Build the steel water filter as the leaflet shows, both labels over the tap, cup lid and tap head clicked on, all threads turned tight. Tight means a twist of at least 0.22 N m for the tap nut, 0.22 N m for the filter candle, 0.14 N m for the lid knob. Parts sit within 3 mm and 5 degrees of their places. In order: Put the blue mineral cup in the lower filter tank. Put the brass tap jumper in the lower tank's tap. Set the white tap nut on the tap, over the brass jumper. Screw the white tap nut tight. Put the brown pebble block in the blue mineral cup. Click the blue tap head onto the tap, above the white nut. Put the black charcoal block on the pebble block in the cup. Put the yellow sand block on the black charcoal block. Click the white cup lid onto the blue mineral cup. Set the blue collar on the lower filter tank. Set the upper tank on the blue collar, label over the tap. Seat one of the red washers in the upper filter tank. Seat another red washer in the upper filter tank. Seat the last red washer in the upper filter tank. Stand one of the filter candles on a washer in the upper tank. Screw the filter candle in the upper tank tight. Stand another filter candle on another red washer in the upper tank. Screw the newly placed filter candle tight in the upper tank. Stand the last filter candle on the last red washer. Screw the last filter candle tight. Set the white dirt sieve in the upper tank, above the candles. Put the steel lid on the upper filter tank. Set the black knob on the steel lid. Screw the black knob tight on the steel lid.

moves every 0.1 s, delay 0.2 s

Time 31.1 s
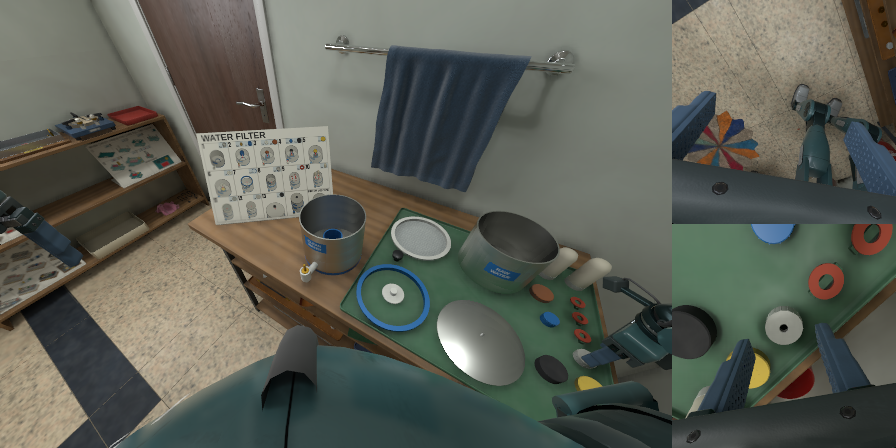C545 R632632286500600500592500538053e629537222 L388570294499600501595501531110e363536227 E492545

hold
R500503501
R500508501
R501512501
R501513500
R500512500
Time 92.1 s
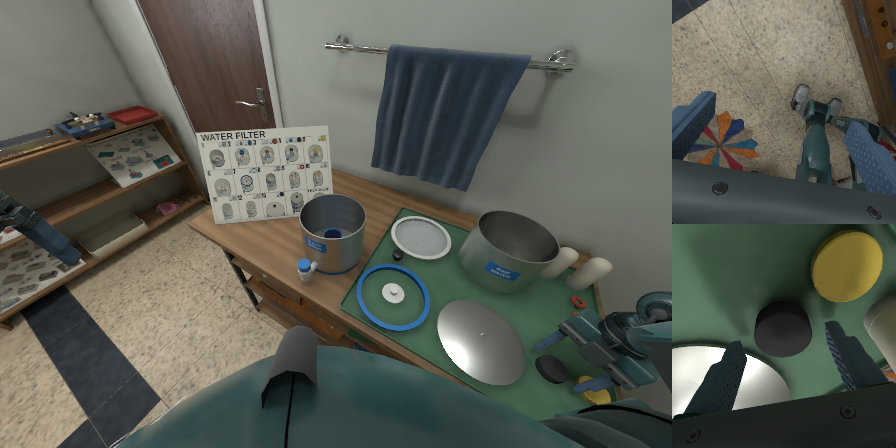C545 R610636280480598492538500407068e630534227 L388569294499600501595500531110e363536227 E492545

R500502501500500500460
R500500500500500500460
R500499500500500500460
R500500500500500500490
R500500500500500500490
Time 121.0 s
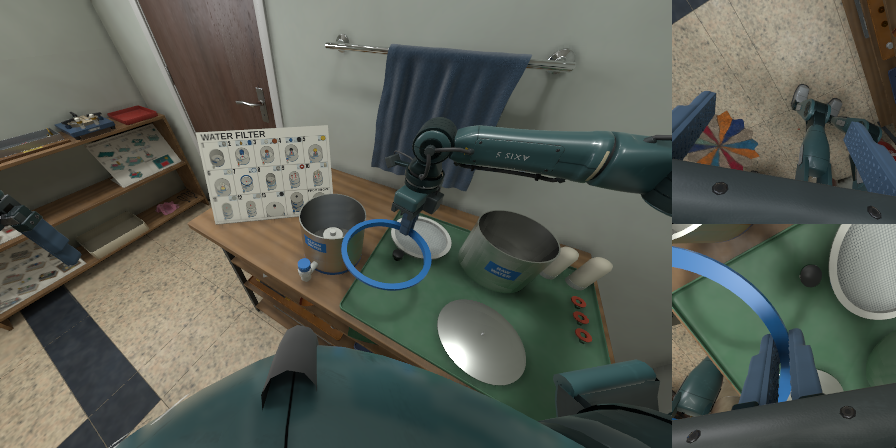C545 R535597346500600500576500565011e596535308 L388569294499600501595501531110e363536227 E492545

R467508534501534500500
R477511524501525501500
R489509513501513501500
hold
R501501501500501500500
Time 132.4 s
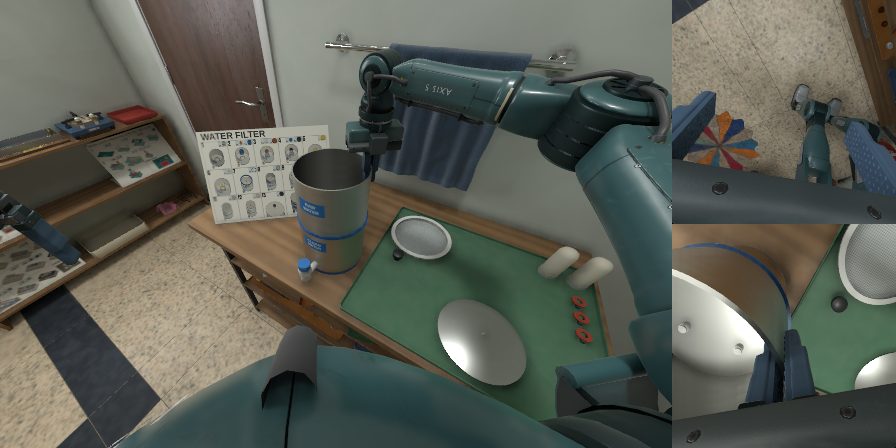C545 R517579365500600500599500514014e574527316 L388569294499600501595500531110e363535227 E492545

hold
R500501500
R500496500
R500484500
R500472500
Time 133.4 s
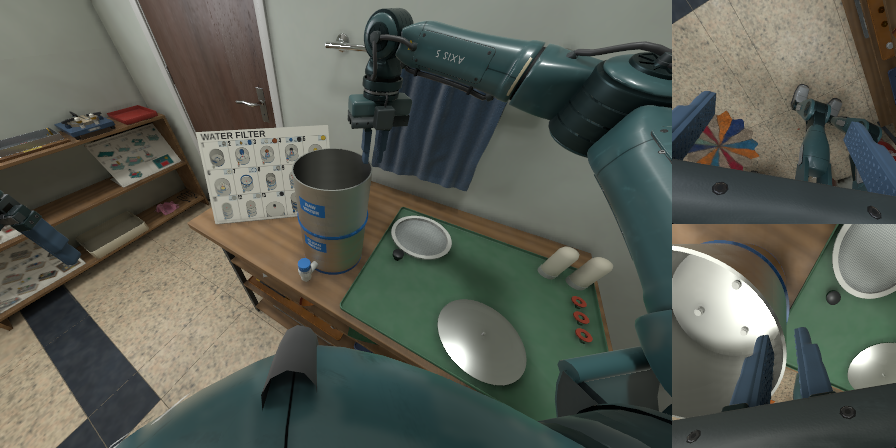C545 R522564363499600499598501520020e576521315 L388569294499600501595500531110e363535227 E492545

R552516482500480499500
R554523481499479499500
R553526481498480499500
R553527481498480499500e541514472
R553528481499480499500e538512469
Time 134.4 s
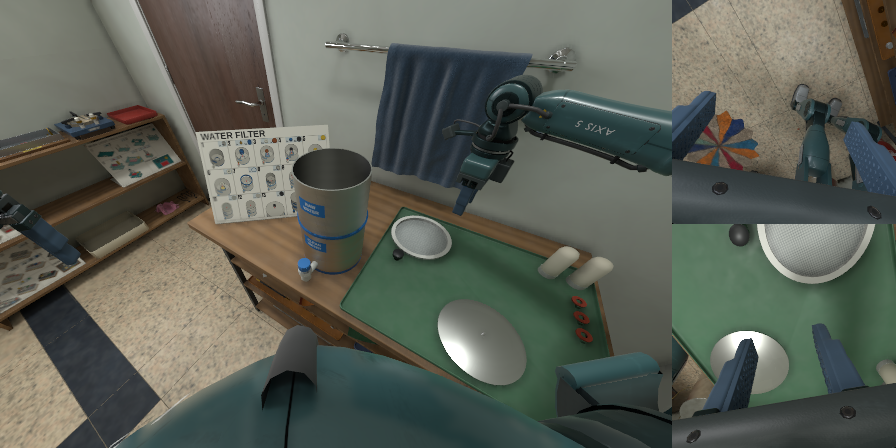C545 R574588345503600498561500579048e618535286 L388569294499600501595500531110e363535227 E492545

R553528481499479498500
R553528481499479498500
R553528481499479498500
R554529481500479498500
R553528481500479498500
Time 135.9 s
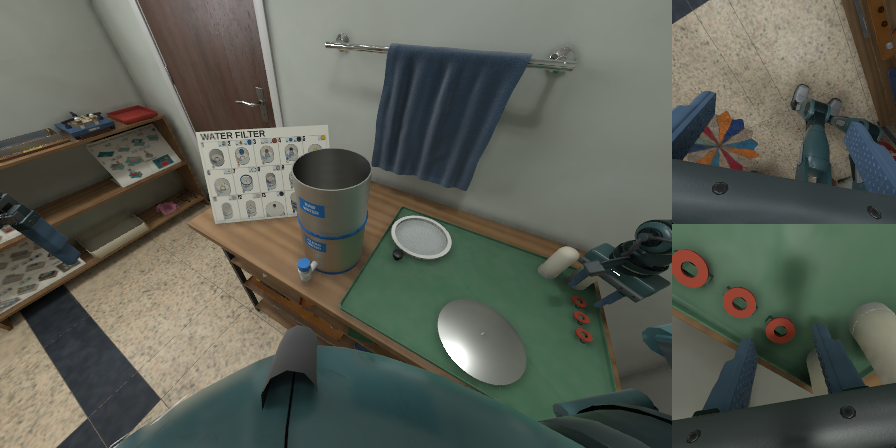C545 R651631318510599504462500593048e631541251 L388569294499600501595500531110e363535227 E492545

R500499500
hold
hold
R499504501
R499508501
R499512501
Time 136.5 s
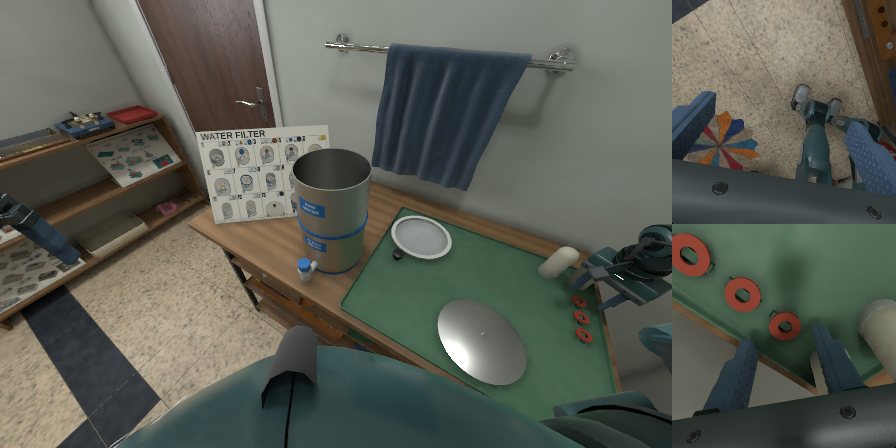C545 R652633318510599504462500592048e631541252 L388569294499600501595500531110e363535227 E492545

R500513501
R500513500
R500510500500500500460
R500506500500499500460
R500503500500499500460
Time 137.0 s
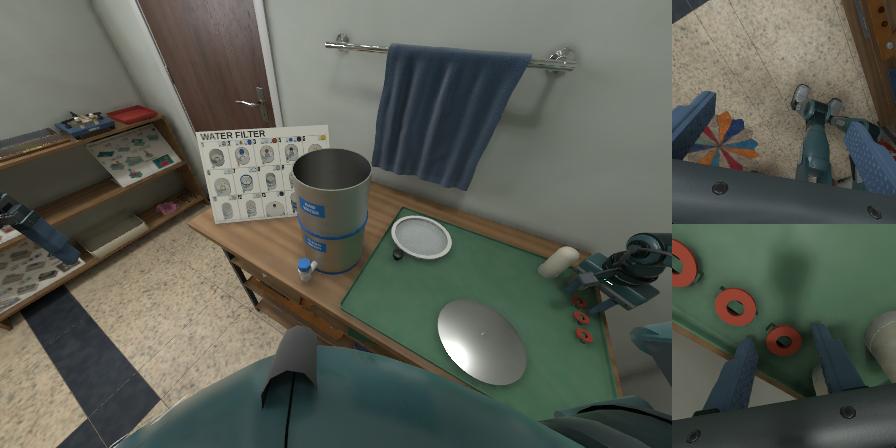C545 R651639318510599504462500592041e631542255 L388569294499600501595500531110e363535227 E492545

R500501500500500500464
hold
hold
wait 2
R497489500500502500500
R491478502500505500500
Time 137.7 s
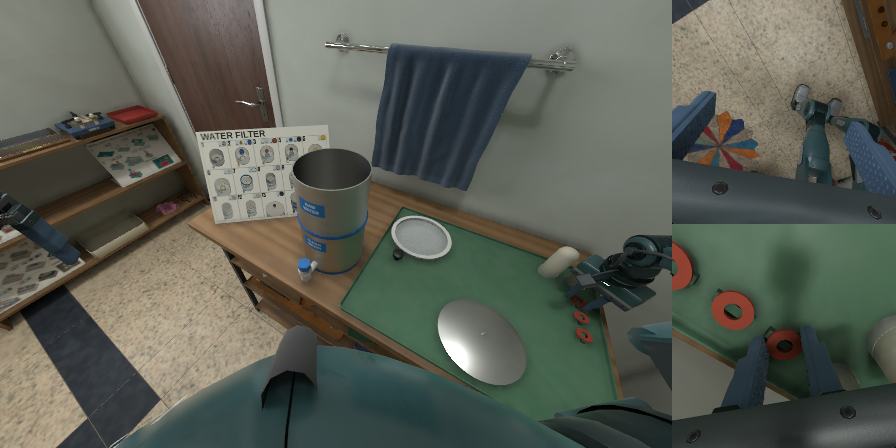C545 R651639318510599504462500592029e631542256 L388569294499600501595501531110e363535227 E492545

R476469507500514500500
R461466511500524501500
R451466514500530501500
R449469514500532500500
R446470515500533500500
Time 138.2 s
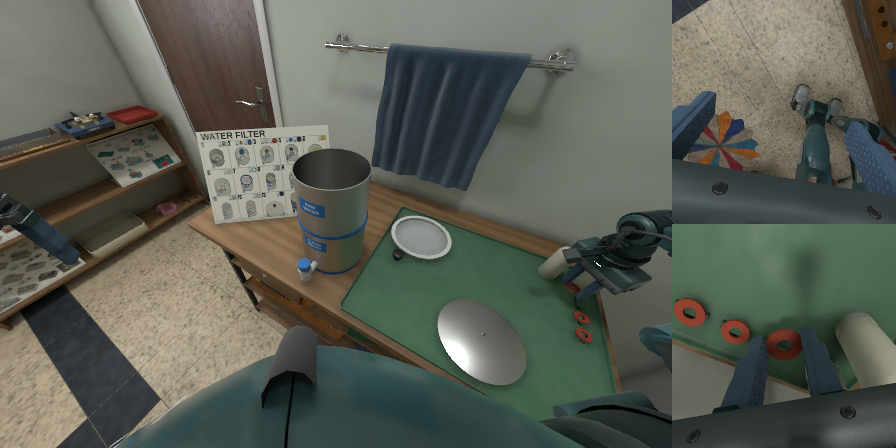C545 R637624322510599501492500600029e631540252 L388569294499600501595501531110e363535227 E492545

R445470515500533501500
R445471515500533501500
R445471515500533501500
R444471515500534501500
R445471515500533501500e489496534 Le501500500
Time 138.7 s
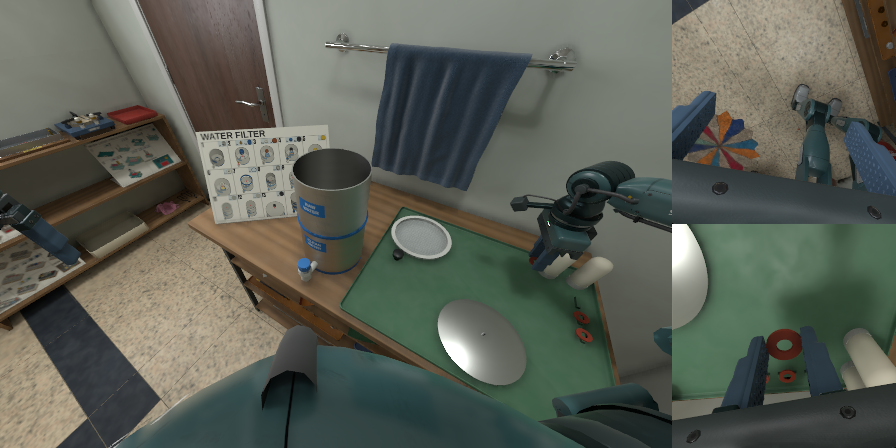C545 R608608330509599495550500587029e629541263 L388569294499600501595501531110e363535227 E492545

R445471515500533501500
R444469515500534500500
R444471514500534500500
R445471515500533501500
R445470516500533501500
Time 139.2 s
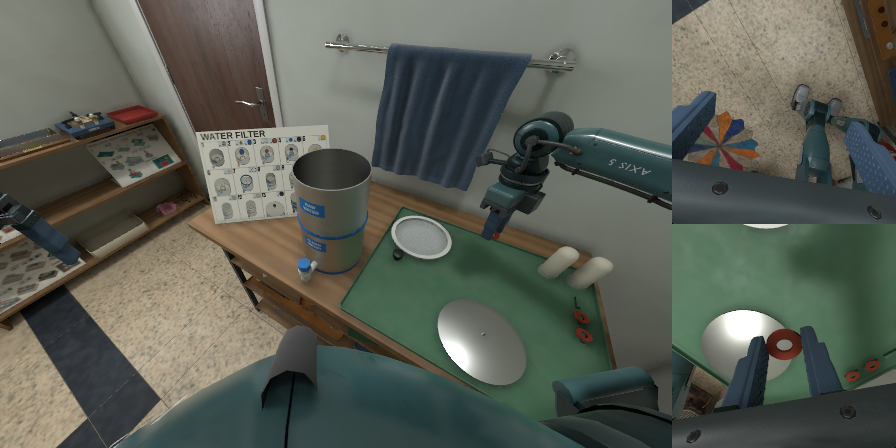C545 R578592337505599491591500542029e621539282 L388569294499600501595501531110e363535227 E492545

R444470516500534501500e471487536
R444470515500534501500e469483533
R445471515500533501500
R445470515500533501500
R445471515500533500500
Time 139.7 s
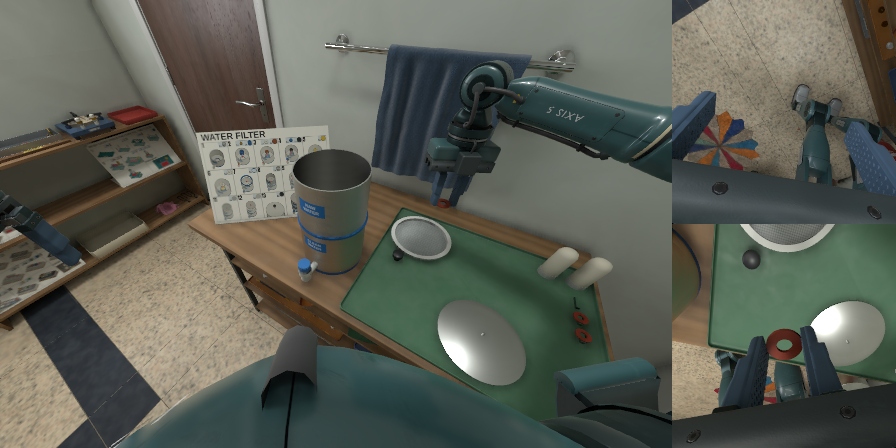C545 R549576345498599490598500482029e605532300 L388569294499600501595501531110e363536227 E492545

R445473516500534500500
R443475517500535501500
R441485517500536501500
R439497517500536500500
R443515516500534500500
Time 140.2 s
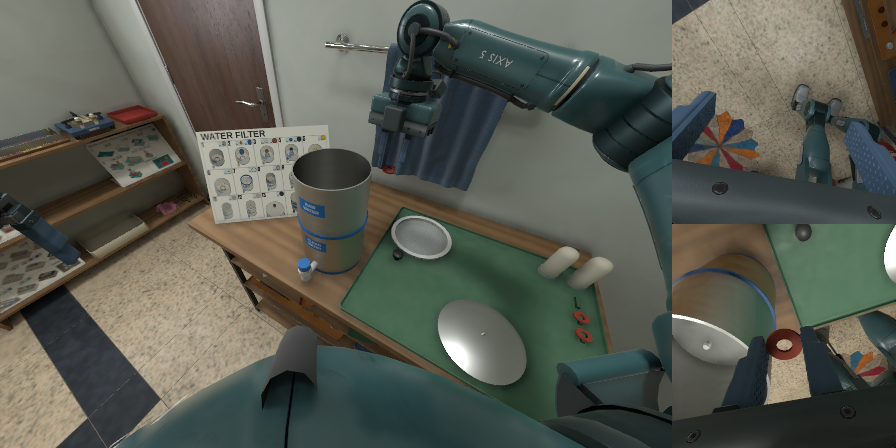C545 R515563355492599493564500423029e582524313 L388569294499600501595501531110e363535227 E492545

R449530515501532501500
R453540513501531501500
R457543512501528500500
R467536509501521500500
R478527506501514500500
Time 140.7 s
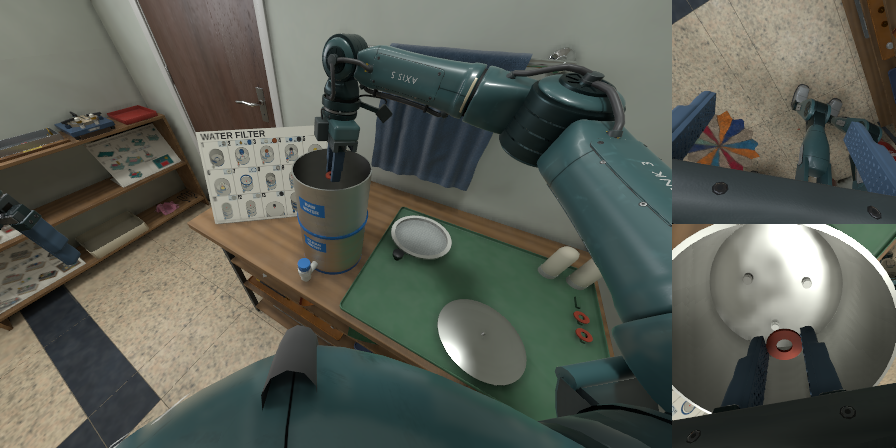C545 R489579361490599498514500401029e559528319 L388569294499600501595501531110e363535227 E492545

R490516503
R497506501500502500500
hold
hold
R501510499
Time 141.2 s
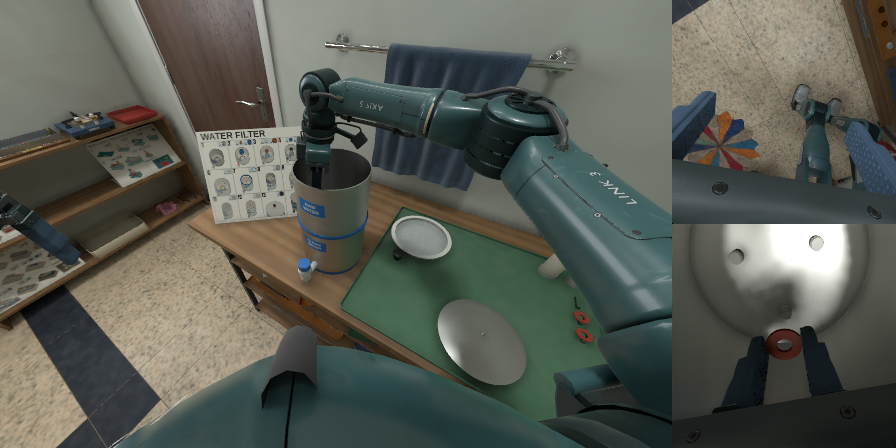C545 R485585362490599500504500400029e553532320 L388569294499600501595501531110e363535227 E492545

R501520498
R501525498
R501523499
R501517500
R500509500
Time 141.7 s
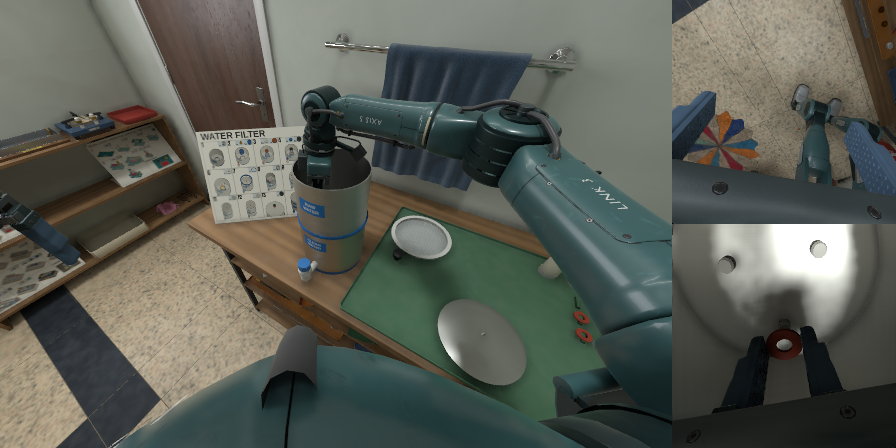C545 R485594362490599500505500400029e554536320 L388569294499600501595500531110e363535227 E492545

hold
R500501500
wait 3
R499500500
R499502501
R499504501
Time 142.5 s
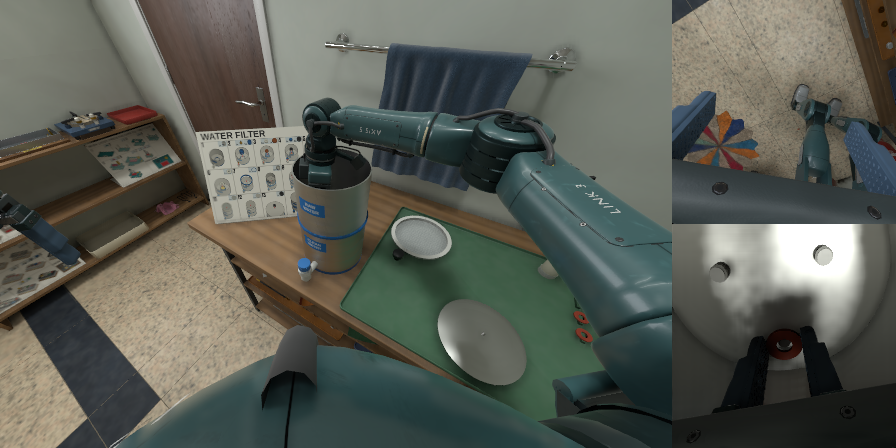C545 R485596362490599500505500400029e554537320 L388569294499600501595500531110e363535227 E492545

R500505500
R500505499
R500505500
R500504500
R500504500
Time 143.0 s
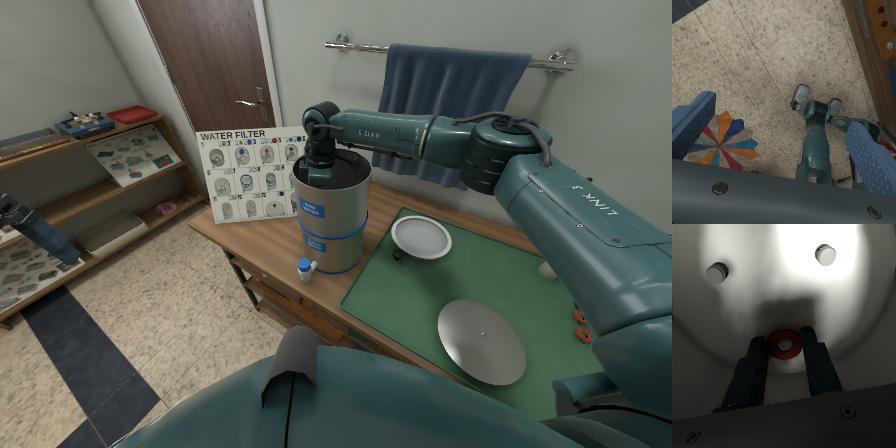C545 R485598362490599500505500400029e553539320 L388569294499600501595501531110e363535227 E492545

R500505500
R500504500
hold
hold
R500502500500500500510
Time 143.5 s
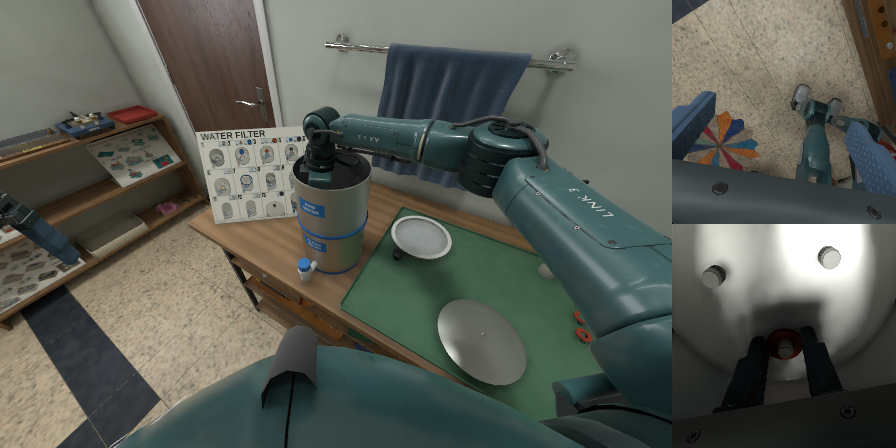C545 R485600362490599500505500400029e553540320 L388569294499600501595500531110e363535227 E492545

R500502500500500500509
hold
hold
R500494499
R500481499
R503464499
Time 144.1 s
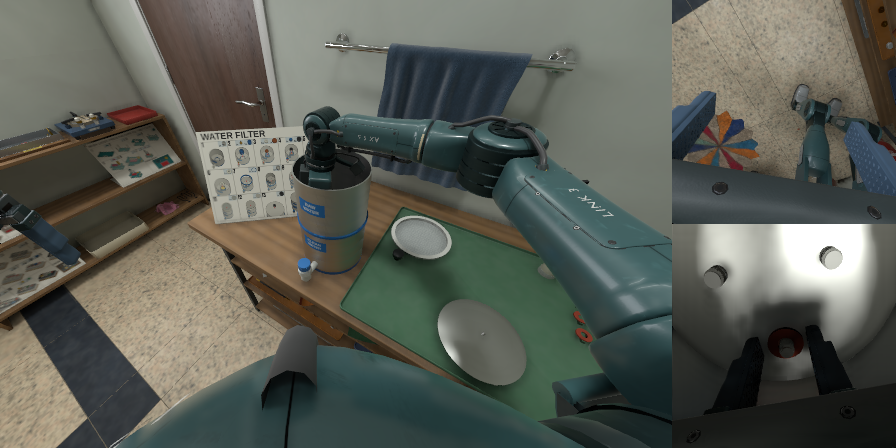C545 R485600362490599500505500400038e553539320 L388569294499600501595501531110e363535227 E492545

R507452497500499501500
R518448494500497501500
R531449489500494500500
R541454485500492500504
R546457483500490500500e544478488
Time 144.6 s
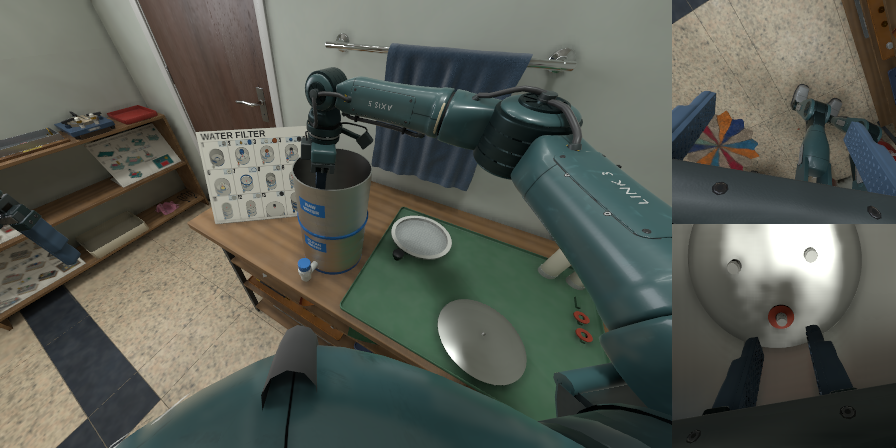C545 R493576359489599500509501400038e562528319 L388569294499600501595500531110e363535227 E492545

R551468480499489500500
R555484477499487499500
R559502476499486499500
R558516477499485500500
R556525477499484500500
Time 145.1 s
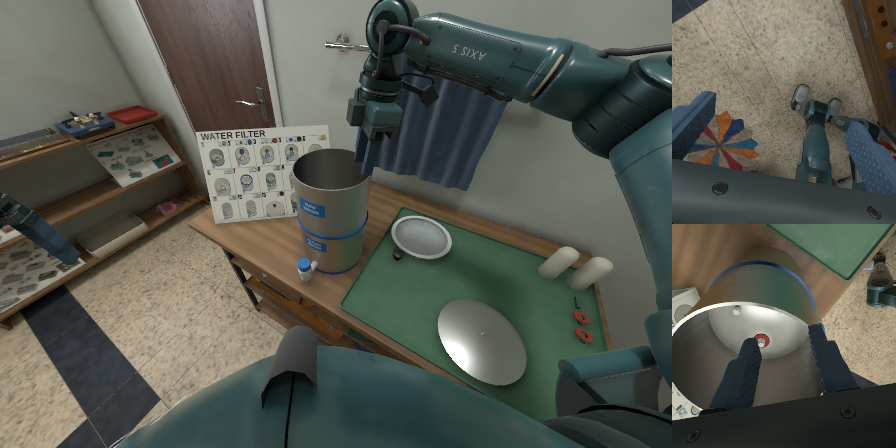C545 R517563350490599498528501404042e589523310 L388569294499600501595500531110e363535227 E492545

R555529477500483499500
R554532477500483499500
R554532477499483499500
R554532477499483499500
R554532477500483499500
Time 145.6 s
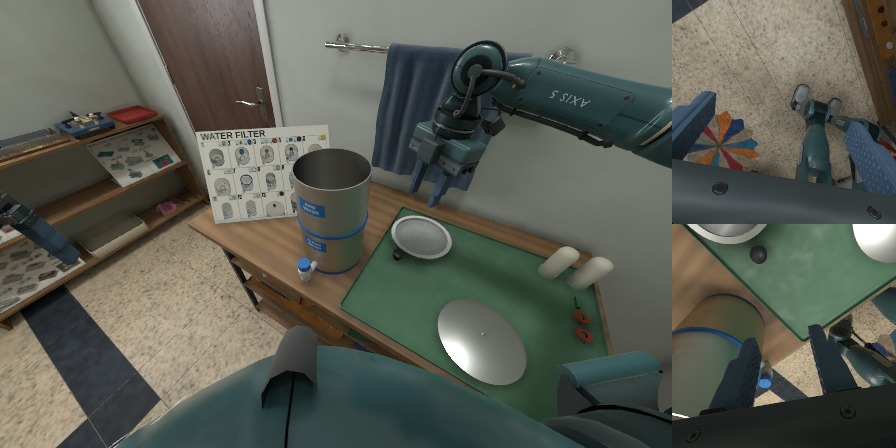C545 R550578336491599495558501418042e613533293 L388569294499600501595500531110e363535227 E492545

R553531477500483500500
R554531477499483499500
R554531477500483499500
R553531477500483499500
R553531477500483499500
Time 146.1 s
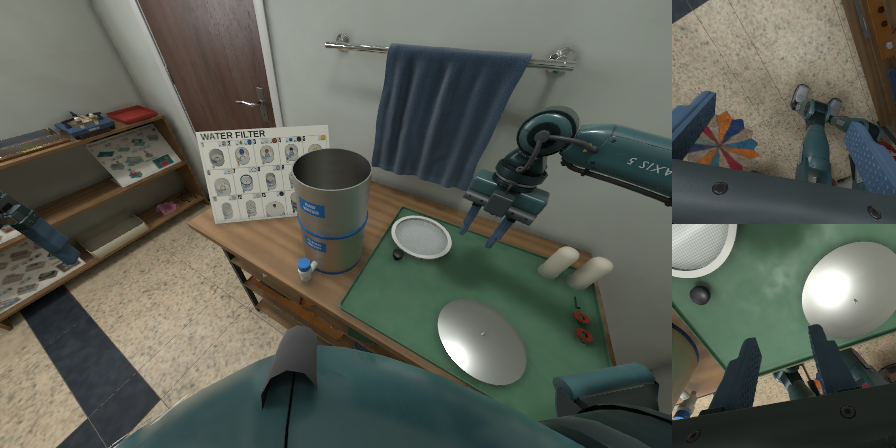C545 R575593325493599492578500438042e627539268 L388569294499600501595500531110e363535227 E492545

R554531478500483499500
R554531477500482500500
R554531477500482500500e505499468
R554531477500482499500e502501472 Le499501501
R553531478500483499500
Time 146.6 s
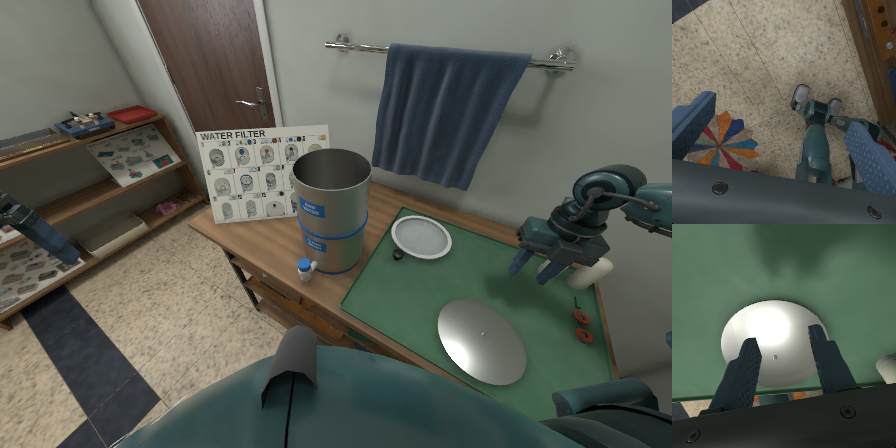C545 R604610313496599490594501466042e632539247 L388569294499600501595500531110e363536227 E492545

R554531478500483499500
R553532477500483499500
R545529481500485500500
R534525485500488500500
R520516492500493499500
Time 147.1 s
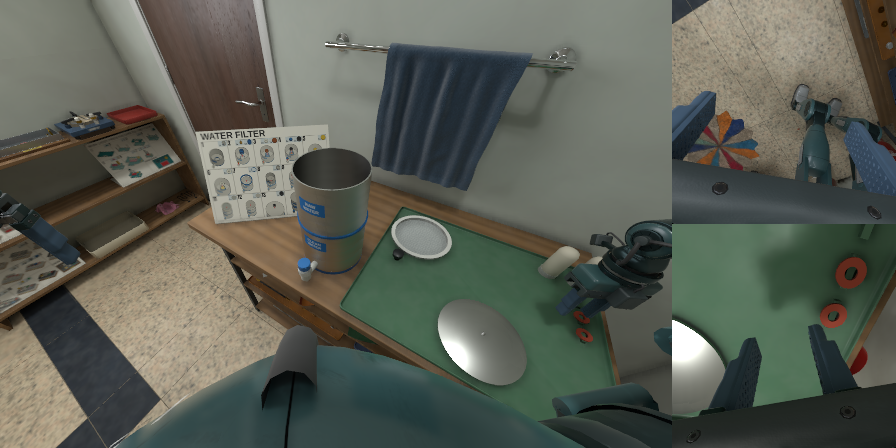C545 R634628301499599489600501498042e632538240 L388568294499600501595501531110e363536228 E492545

R509507496500497499500
hold
hold
hold
R500504500
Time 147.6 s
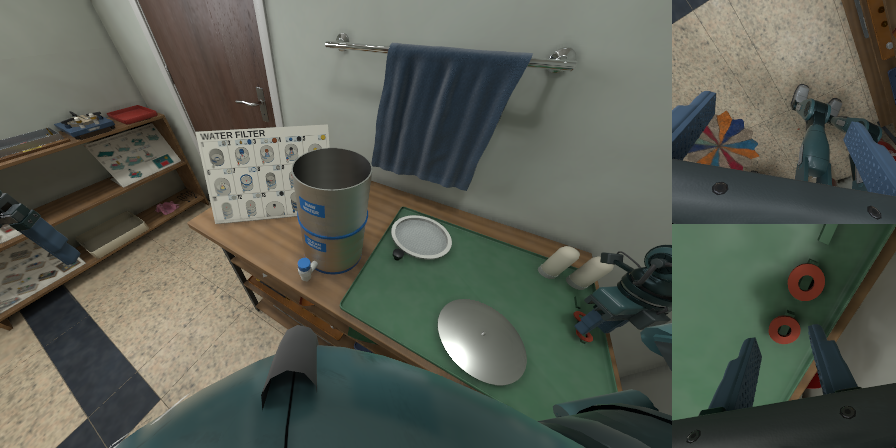C545 R639632298500599489600500505042e632538240 L388568294499600501595501531110e363536227 E492545

R500508500
R500510500
R500510500
R500510500
R500509500500500500460
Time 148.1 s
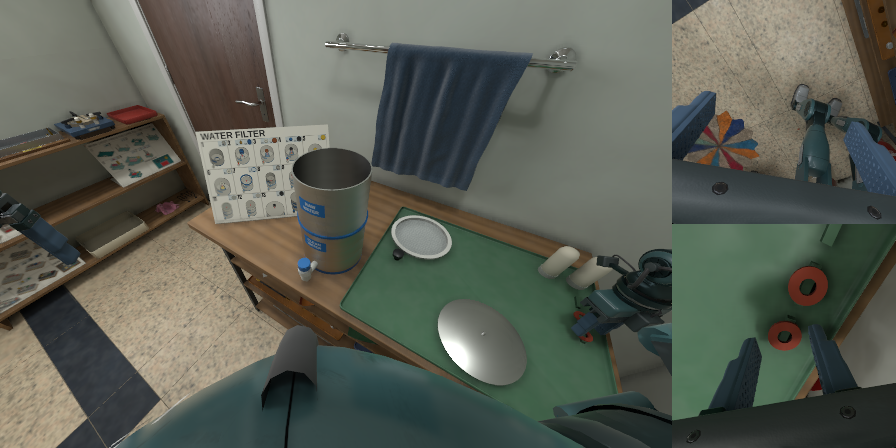C545 R639636298500599489600500504042e632539242 L388568294499600501595501531110e363536227 E492545

R500505500500500500460
R500502500500500500460
hold
hold
hold
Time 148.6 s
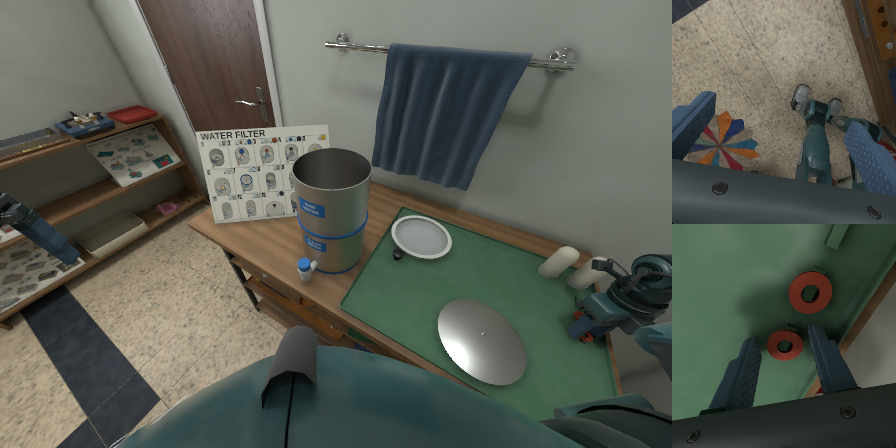C545 R639639298500599489600500504037e632539244 L388568294499600501595501531110e363536227 E492545

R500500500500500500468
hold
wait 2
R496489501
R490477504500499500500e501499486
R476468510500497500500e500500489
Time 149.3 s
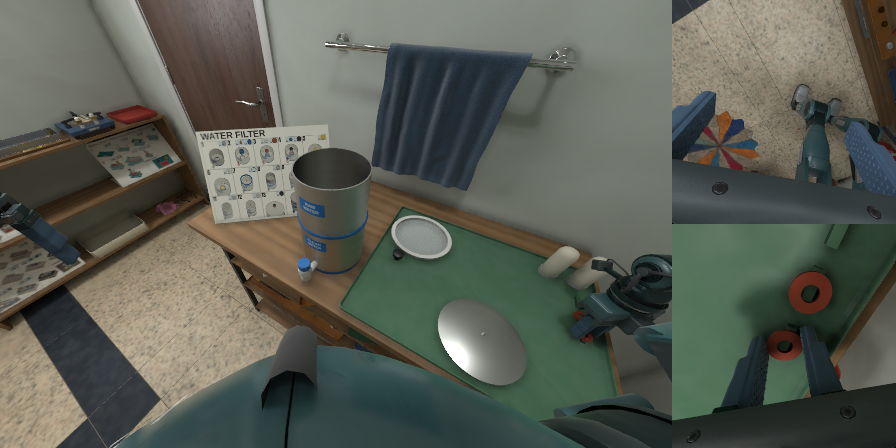C545 R639638298500599489600500504029e632539243 L388568294499600501595501531110e363536227 E492545

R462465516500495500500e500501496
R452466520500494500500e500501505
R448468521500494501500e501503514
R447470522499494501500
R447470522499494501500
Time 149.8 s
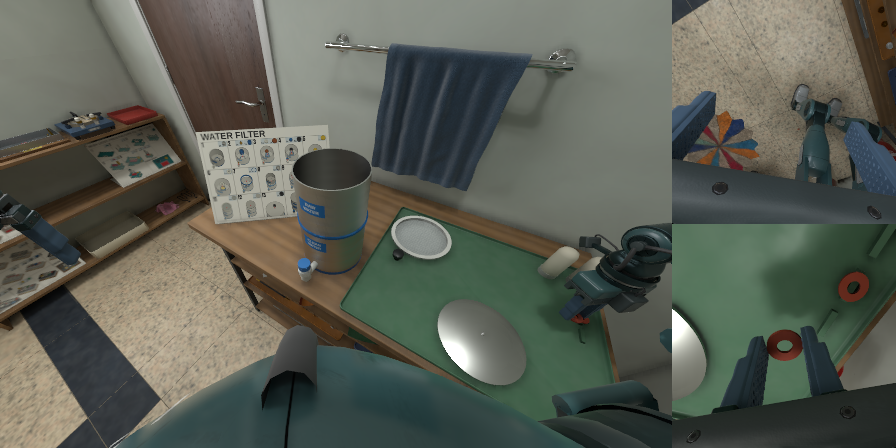C545 R619620307502599490599500513030e632540242 L388569294499600501595501531110e363536227 E492545

R446469522500493500500
R446469522500493500500
R447471521500493501500
R446470522500493501500
R446470522500494500500
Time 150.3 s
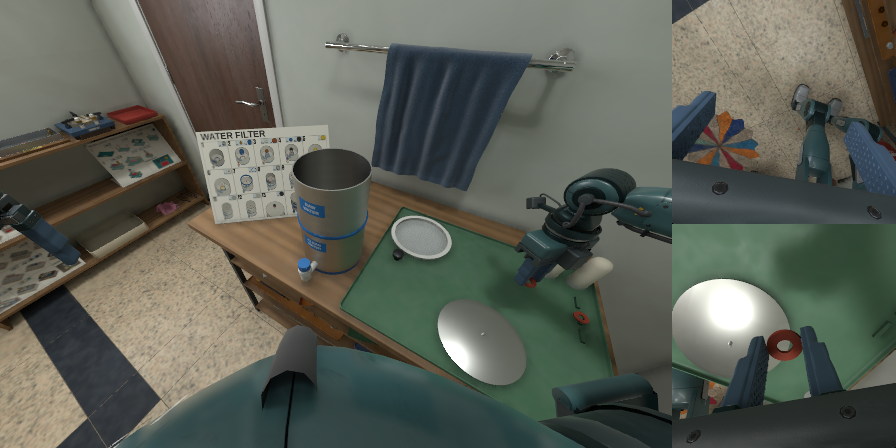C545 R594605317503599490597500524029e630540260 L388569294499600501595501531110e363536227 E492545

R447470522500494500500
R447470522500494501500e475489549 Le500501500
R448470521499493501500
R447469521500493500500
R447470521500494500500
